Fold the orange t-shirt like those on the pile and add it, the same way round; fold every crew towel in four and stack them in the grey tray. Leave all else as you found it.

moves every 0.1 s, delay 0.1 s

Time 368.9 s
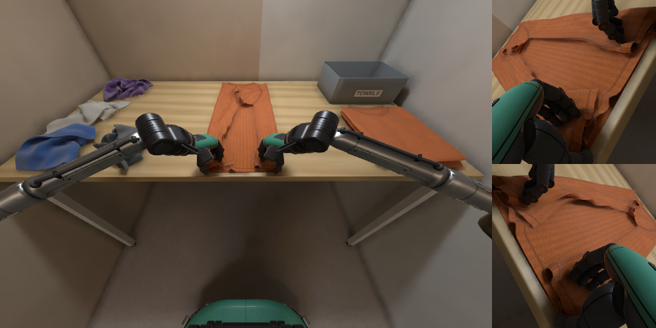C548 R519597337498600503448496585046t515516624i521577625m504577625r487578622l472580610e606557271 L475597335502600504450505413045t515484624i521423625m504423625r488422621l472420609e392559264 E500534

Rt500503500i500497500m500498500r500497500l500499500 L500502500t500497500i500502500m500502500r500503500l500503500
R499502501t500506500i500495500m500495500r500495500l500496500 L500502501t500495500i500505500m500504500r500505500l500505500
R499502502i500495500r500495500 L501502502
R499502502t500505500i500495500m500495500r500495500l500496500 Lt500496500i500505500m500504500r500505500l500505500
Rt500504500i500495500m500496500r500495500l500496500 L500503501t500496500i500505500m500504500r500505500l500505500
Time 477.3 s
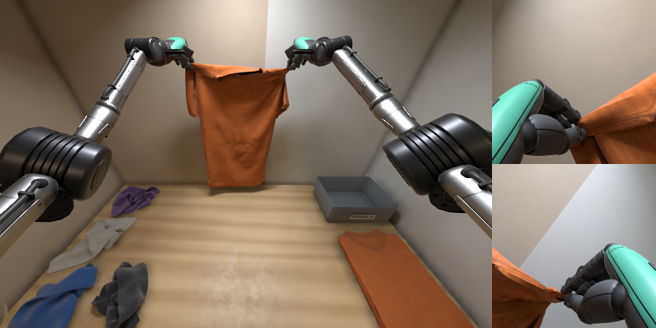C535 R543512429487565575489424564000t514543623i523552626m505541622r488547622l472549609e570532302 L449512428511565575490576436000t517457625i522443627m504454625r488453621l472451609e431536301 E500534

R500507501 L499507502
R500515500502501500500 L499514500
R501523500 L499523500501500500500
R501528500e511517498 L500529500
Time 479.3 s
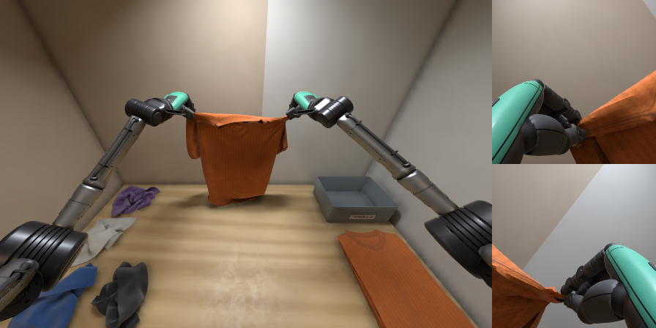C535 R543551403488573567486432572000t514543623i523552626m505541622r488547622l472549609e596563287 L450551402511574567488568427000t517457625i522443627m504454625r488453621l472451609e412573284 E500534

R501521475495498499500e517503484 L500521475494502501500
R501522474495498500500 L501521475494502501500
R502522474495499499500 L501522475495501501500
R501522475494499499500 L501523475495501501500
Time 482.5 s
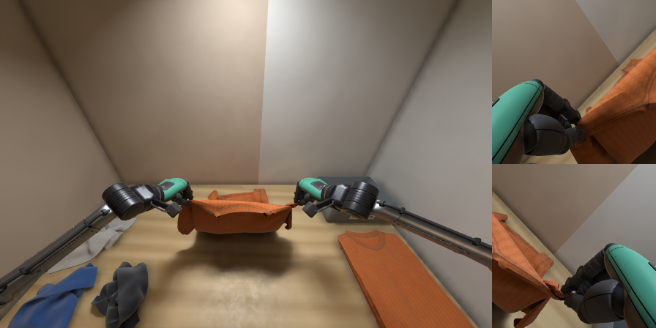C534 R546606346492596526470473591000t514544623i523553626m505541622r488547622l472549609e621564254 L452606345509596526471527408000t517457625i522443627m504454625r488453621l472451609e389582244 E500534

R500503497499500500500 L500502496499500501500
R500503497 L500502496
R501501498 L500502498
hold
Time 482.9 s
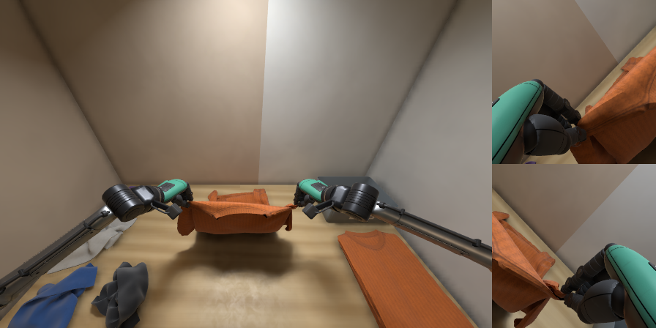C534 R546607345492597525470474592000t514544623i523553626m505541622r488547622l472549609e621564254 L452607344508596525471526408000t517457625i522443627m504454625r488453621l472451609e389582244 E500534

hold
hold
hold
hold
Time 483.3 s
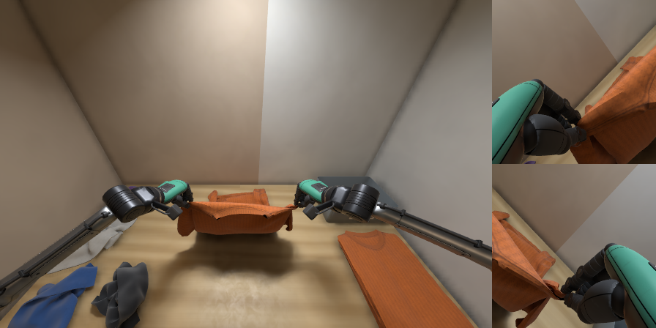C534 R546607344492597525470474592000t514544623i523553626m505541622r488547622l472549609e621564253 L452607343508597525471526408000t517457625i522443627m504454625r488453621l472451609e389582244 E500534

hold
hold
hold
hold
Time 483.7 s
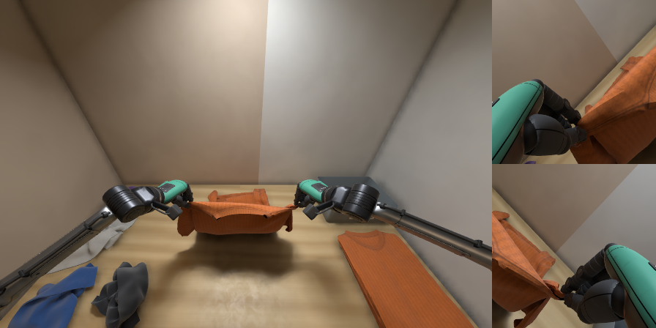C534 R546607345492597525470474592000t514544623i523553626m505541622r488547622l472549609e621564253 L452607344508597525471526408000t517457625i522443627m504454625r488453621l472451609e389582244 E500534

hold
hold
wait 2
Re501502501 L499499500e498501502
Le498503502
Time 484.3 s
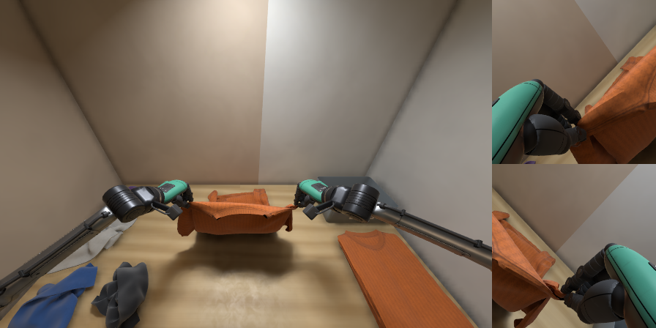C534 R546607345492597525470474592000t514544623i523553626m505541623r488547622l472549609e621564253 L452607344508597525471526408000t517457625i522443627m504454625r488453621l472451609e389582244 E500534

Re501505501 L500499499e499506503
R500497500e501505501 Le499506503
Re501507501 Le498507504
Re501508501 L500499500e498509505
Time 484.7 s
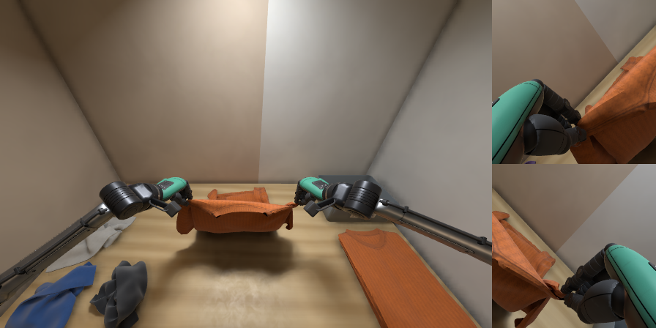C535 R546604344492597525470474592000t514544623i523553626m505541623r488547622l472549609e622563254 L452604343508597525471526408000t517457625i522443627m504454625r488453621l472451609e388581244 E500534

Re502509502 Le498511505
Re502510502 Le498511506
Re502512502 L500498500e498512507
Re501513503 Le498513507
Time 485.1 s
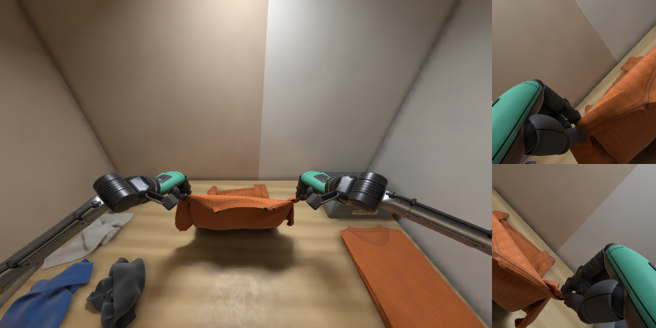C535 R546599344492597525470474592000t514544623i523553626m505541623r488547622l472549609e622562254 L452599343508597525471526408000t517457625i522443627m504454625r488453621l472451609e387580246 E500534

Re502514503 Le498515508
R500498500e502514504 Le498516509
Re502516504 Le499517510
Re501516504 L500497500e499517510
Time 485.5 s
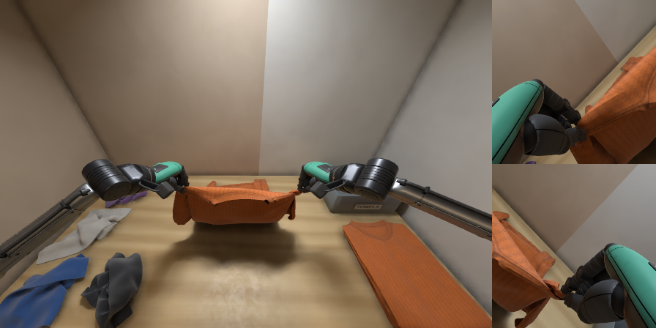C535 R546590343492597525470474592000t514544623i523553626m505541623r488547622l472549609e623558254 L452590342508597525471526408000t517457625i522443627m504454625r488453621l472451609e386577248 E500534

Re501516505 Le499516510
Re501516505 Le499516511
R500499499e501516506 Le499516511
Re501517506 L500499500500500499500e499516512
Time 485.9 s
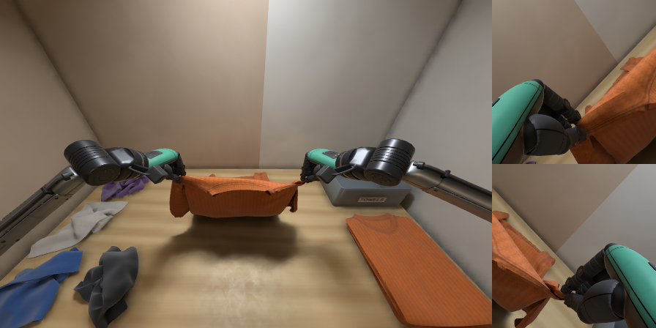C536 R546580341492597525470474592000t514544623i523553626m505541623r488547622l472549609e623556254 L452580340507597525471526408000t517457625i522443627m504454625r488453621l472451609e386574250 E500534

Re500518507 Le500517513
Re500519508 Le500517514
Re500519509 Le501517515
R500499500e500519509 Le501517516
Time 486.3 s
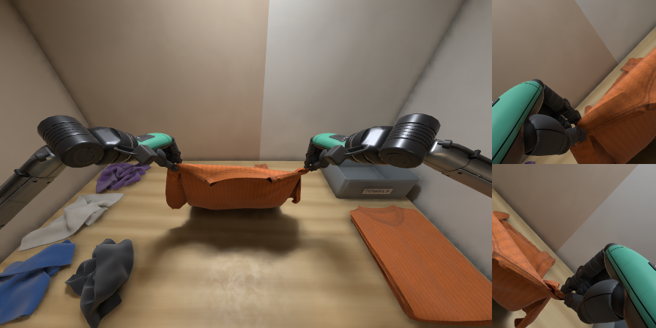C538 R546570338492597525470474592000t514544623i523553626m505541623r488547622l472549609e623553254 L452570337508596525471526408000t517457625i522443627m504454625r488453621l472451609e386571252 E500534

Re499519510 L500499499e501517516
Re499520511 Le501516517
Re498521512 Le502516518
Re498520512 Le502516519
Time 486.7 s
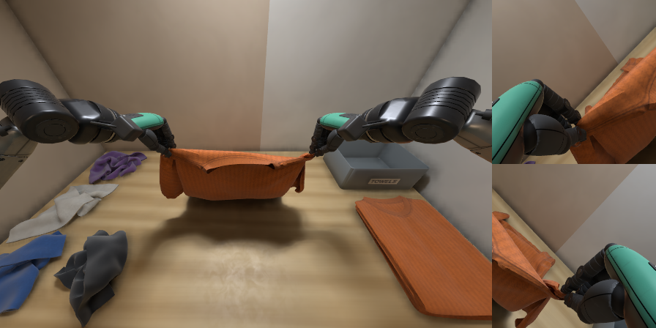C540 R546559334492597525470474592000t514544623i523553626m505541623r488547622l472549609e623550255 L452559333508596525471526408000t517457625i522443627m504454625r488453621l472451609e386568255 E500534

Re498520513 Le503515519
Re498520514 Le503515519
Re497520515 Le503514519
R500500499e497519515 Le503513520
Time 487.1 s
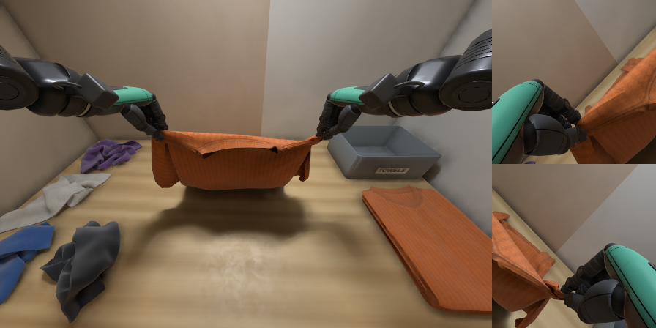C542 R546549330492596525470474592000t514544623i523553626m505541623r488547622l472549609e622548256 L452549329508596525471526408000t517457625i522443627m504454625r488453621l472451609e387564258 E500534

Re497519516 Le503513520
R500501500e497517515 Le503511518
Re497514513 L500500500e503509515
Re497511510 Le502507512
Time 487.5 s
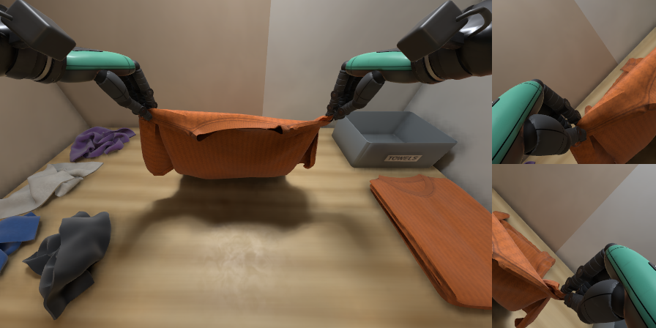C544 R546538326492597525470474592000t514544623i523553626m505541623r488547622l472549609e621545258 L452538325508596525471526408000t517457625i522443627m504454625r488453621l472451609e388558261 E500534

Re498509508 Le502506510
Re498508507 L501501499e502505508
R500501500e498507506 Le501504507
Re499507505 L500501500
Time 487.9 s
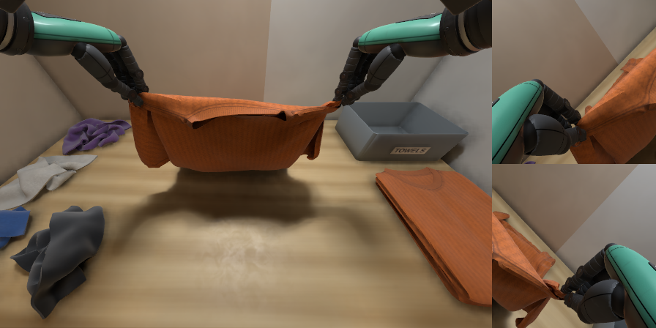C546 R546533323492597525470474592000t514544623i523553626m505541623r488547622l472549609e620543260 L452533322508596525471526408000t517457625i522443627m504454625r488453621l472451609e389555263 E500534

hold
hold
hold
hold
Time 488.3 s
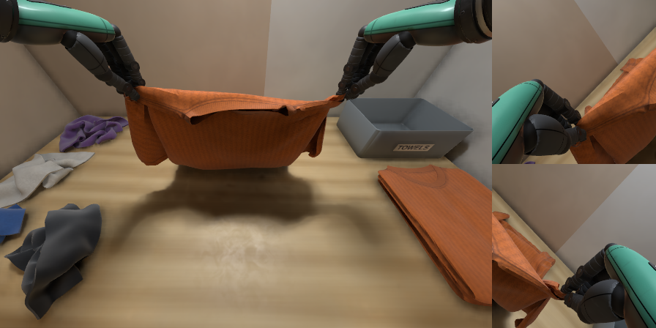C546 R546531322492596525470474592000t514544623i523553626m505541623r488547622l472549609e619543260 L452531321508596525471526408000t517457625i522443627m504454625r488453621l472451609e389554264 E500534

hold
hold
hold
hold
R500500501 L500500501 B499500500
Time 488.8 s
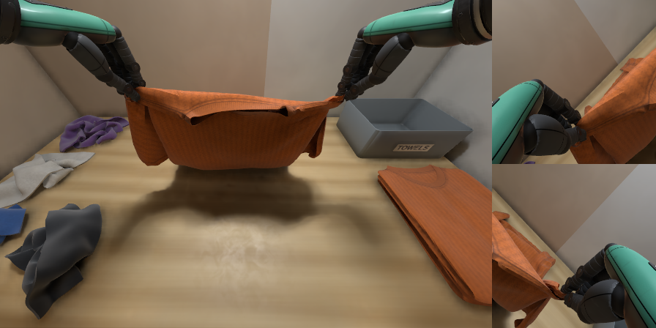C546 R546531322492597525470474592000t514544623i523553626m505541623r488547622l472549609e619543260 L452531321508596525471526408000t517457625i522443627m504454625r488453621l472451609e389554264 E500534

R500501502 L500500502 B498500500
R500500503 L500500503 B497500500
R500500503 L500500503 B496500500
R501500504 L500500504 B495500500
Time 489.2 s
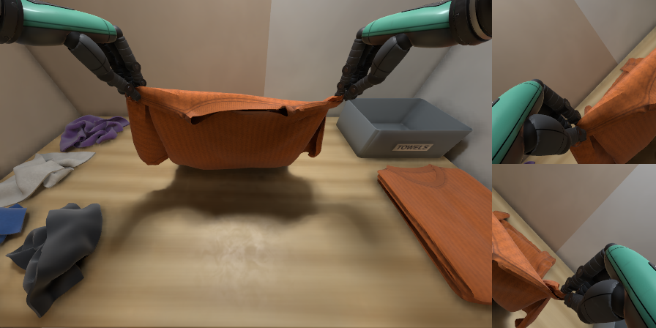C546 R546531323492597525470474592000t514544623i523553626m505541623r488547622l472549609e619543261 L452531322508597525471526408000t517457625i522443627m504454625r488453621l472451609e390554264 E500534

R501500505i494471485 L500500505 B494500500
R500500506 L500500506 B494500500
R500500508 L500500507 B493500500
R500500509 L500500509 B492500500
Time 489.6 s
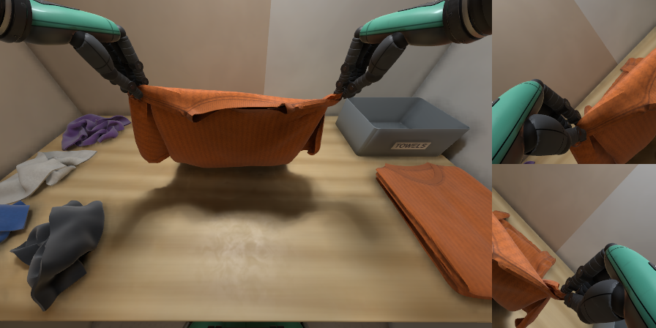C546 R546531325492597525470474592000t514544623i523553626m505541622r488547622l472549609e618543261 L452531324508597525471526408000t517457625i522443627m504454625r488453621l472451609e390554264 E500534

R500500509 L500500509 B490500500
R500499509 L500499509 B489500501
R501499510 L500499510 B489500501
R500499511 L500500511 B488500500
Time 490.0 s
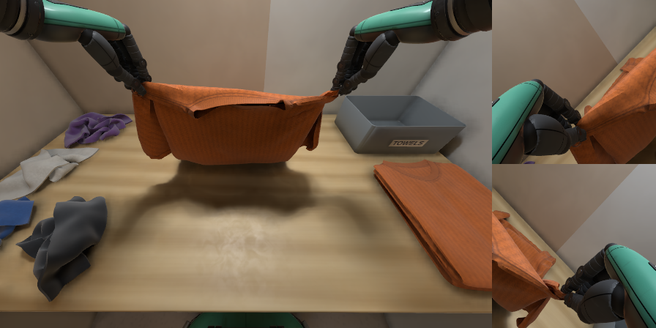C546 R546531329492597525469474592000t514544623i523553626m505541623r488547622l472549609e617543264 L452531328508597525471526408000t517457625i522443627m504454625r488453621l472451609e391554266 E500534

R500500512 L500500513 B488500500
R500500512 L500500513 B487500500
R501499513 L500499513 B486500500
R501500514 L500500514 B485500500
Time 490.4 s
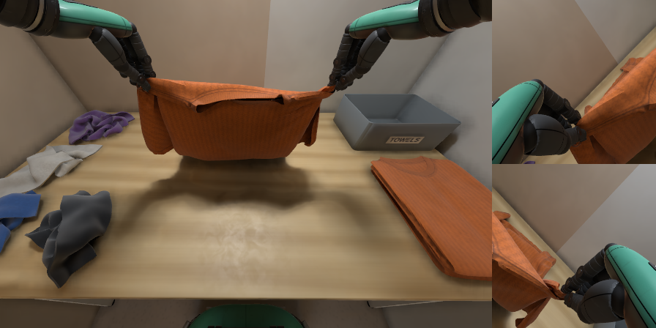C546 R546531333492597524469474592000t514544623i523553626m505541623r488547622l472549609e615544266 L452531333508597525471526408000t517457625i522443627m504454625r488453621l472451609e393554268 E500534

R500500514 L500499513500500500500 B485500501
R500500515 L500500515 B485500501
R500500516 L500500516 B484500500
R501499516 L500500516 B483500500
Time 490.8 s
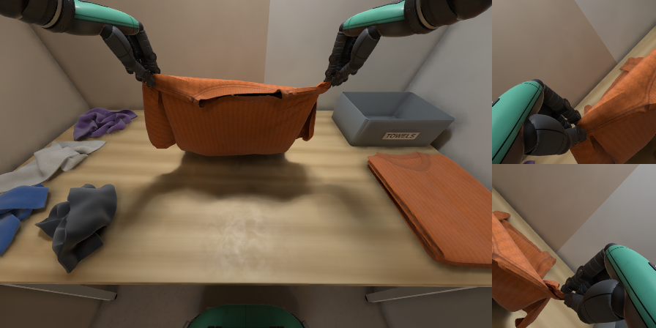C546 R546531340492597525469474592000t514544623i523553626m505541623r488547622l472549609e612544269 L452531339508597525471526408000t517457625i522443627m504454625r488453621l472451609e395553271 E500534

R501500516 L500499516 B483500500
R500499515 L500499516 B483500500
R500499516 L500500517 B482500500
R500500518 L500500518 B482500501
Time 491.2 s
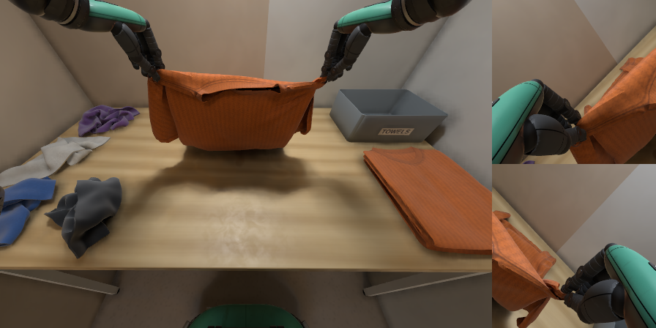C546 R546531347492597525469474592000t514544623i523553626m505541623r488547622l472549609e610544272 L452531346508597525471526408000t517457625i522443627m504454625r488453621l472451609e398552274 E500534

R501500517 L500499517 B482500501
R501500517 L500500517 B482500500
R501500518 L500500518 B481500500
R501499518 L500499517 B481500500
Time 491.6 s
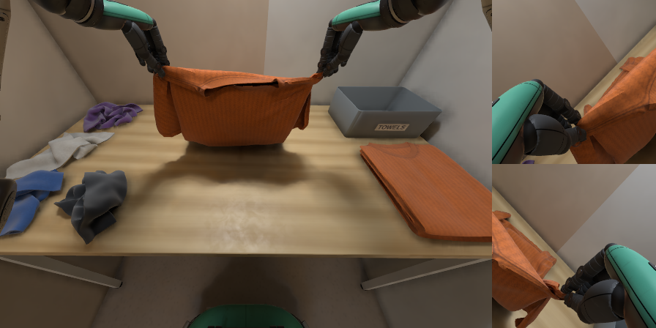C546 R546531354492597524469474592000t514544623i523553626m505541623r488547622l472549609e607544275 L452532354508597524471526408000t517457625i522443627m504454625r488453621l472451609e401551277 E500534

R500499517 L500499517 B481500501
R500499517 L500499517500501500500 B482500501
R500500517 L500499518 B482500500
R501500518 L501501518 B482500500
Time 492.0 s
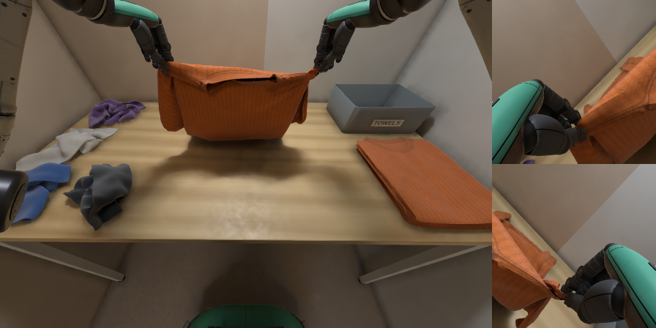C546 R546531362492597524469474592000t514544623i523553626m505541623r488547622l472549609e603543279 L452531361508597524471526408000t517457625i522443627m504454625r488453621l472451609e404550280 E500534

R501500517 L501500517 B482500500
R501499516 L500499516 B482500501
R500499516 L500499516 B483500500
R500499516 L500499516 B483500500
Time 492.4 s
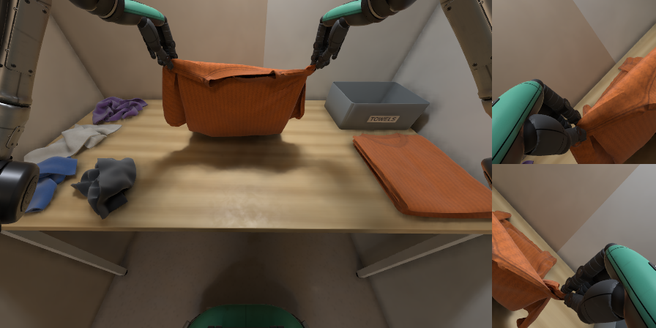C546 R546531369492597524469474592000t514544623i523553626m505541623r488547622l472549609e599542282 L452531368508597524470525408000t517457625i522443627m504454625r488453621l472451609e407548283 E500534

R500500516 L500500516 B483500500
R501500516t507538476 L500500516 B484500501
R501498514 L500499514 B485500501
R501499514 L500500514 B485500500
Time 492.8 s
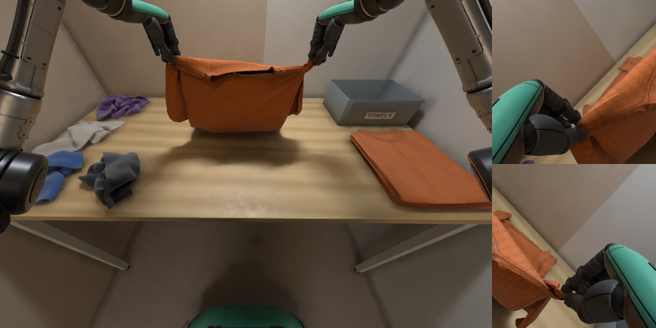C546 R546531376492597524469474592000t514544623i523553626m505541623r488547622l472549609e595541285 L452531375508597524470526408000t517457625i522443627m504454625r488453621l472451609e411546285 E500534

R500501514 L500500514 B485500500
R500499513 L500499513 B486500500
R500499512 L500499512 B487500500
R501500512 L501499512 B488500500
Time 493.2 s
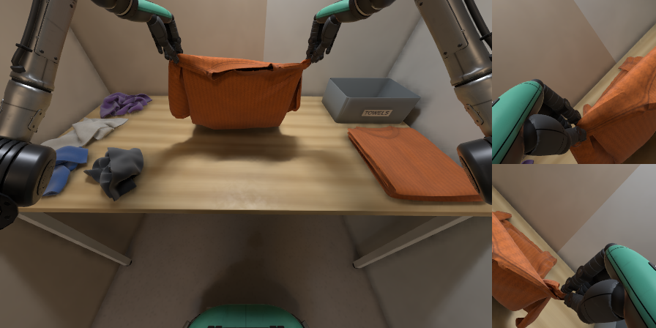C546 R546531382492597525469474592000t514544623i523553626m505541623r488547622l472549609e592539287 L452531381508597524470526408000t517457625i522443627m504454625r488453621l472451609e414543287 E500534

R501500511 L500500511 B488500501
R501500510 L500500510 B489500501
R500499509 L500499509 B490500500
R500499508 L500499508 B491500500
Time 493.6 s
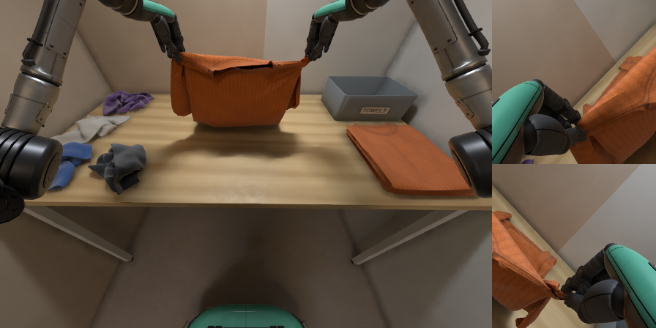C546 R547531386492597525469474592000t514544623i523553626m505542623r488547622l472549609e588537288 L452532385508597524470526408000t517457625i522443627m504454625r488453621l472451609e417541288 E500534

R500500508 L500500508 B491500500
R500499507 L500499507 B493500500
R500499506 L500499506 B494500500
R501500505 L500500505 B494500500
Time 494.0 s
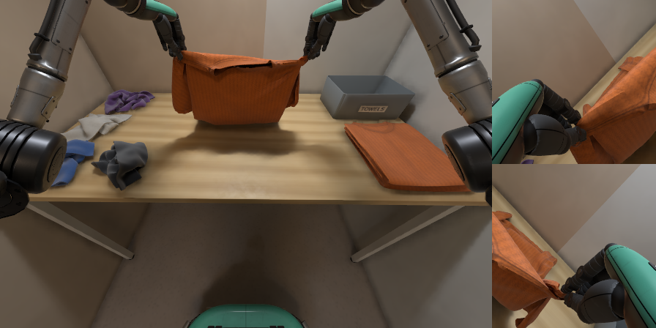C546 R546531390492597525469474592000t514544623i523553626m505541623r488547622l472549609e586536290 L453531389508597525470526408000t517457625i522443627m504454625r488453621l472451609e419539290 E500534

R500501504 L500500504 B495500500
R500499502 L500499502 B496500500
R500499502 L500499502
L500500502 B498500500
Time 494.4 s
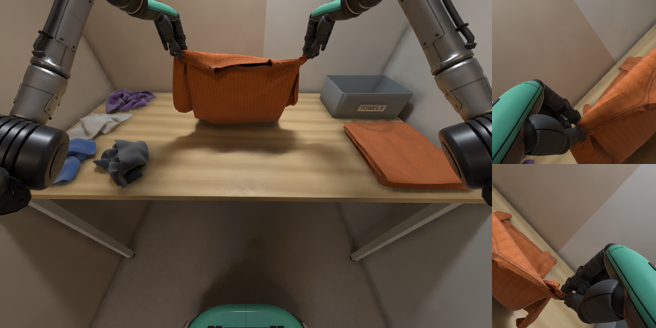C546 R547531391492597525469474592000t514544623i523553626m505542623r488547622l472549609e584535291 L453531391508597525471526408000t517457625i522443627m504454625r488453621l472451609e421538291 E500534

R500499501
hold
hold
hold
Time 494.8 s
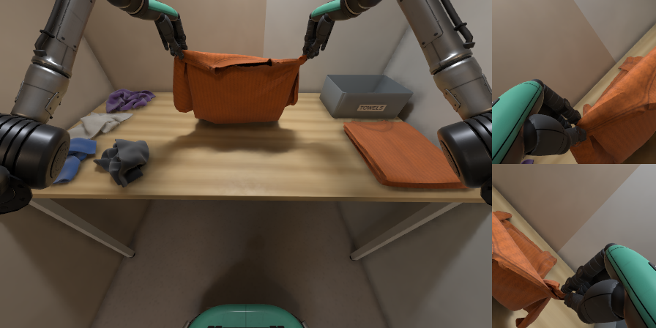C546 R547531392492597525469474592000t514544623i523553626m505542623r488547622l472549609e584535291 L453531392508597525471526408000t517457625i522443627m504454625r488453621l472451609e421538291 E500534

hold
hold
hold
hold
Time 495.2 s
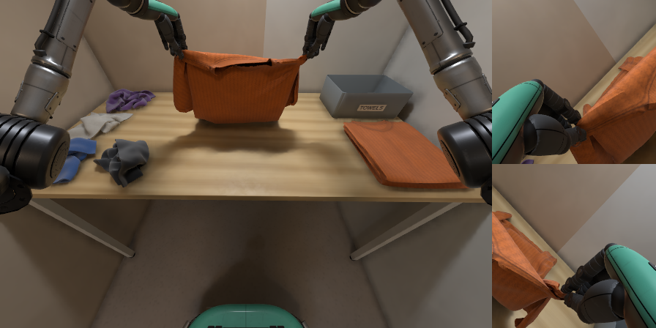C546 R547531392492597525469474592000t514544623i523553626m505542623r488547622l472549609e584535291 L453531392508597525471526408000t517457625i522443627m504454625r488453621l472451609e421538291 E500534

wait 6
R500500499 L500500498
R500502497 L500502497
R500504495 L500504495
R500506492499500500500 L500506493499500500500
